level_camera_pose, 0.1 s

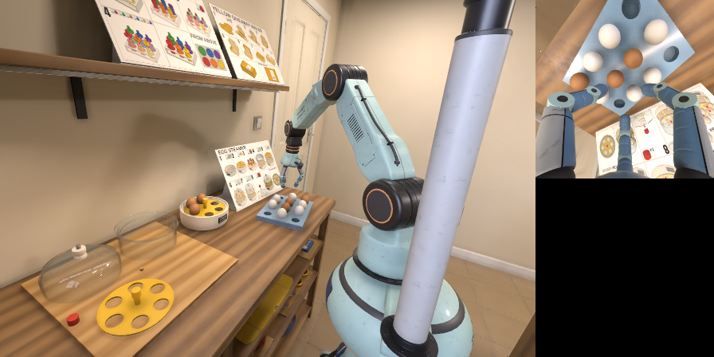R 126 395 1059, -1 100 2, -99 -1 16, 56, tips 0 -36 146, 31 18 146, -31 19 146. Base. Camera 540, 3 34 94, 100 -8 0
R532599515499600502401499516056t500500500i500500500m500500500 B500500500

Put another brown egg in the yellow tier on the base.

R543601521500600501403499524057t500499500m499500500
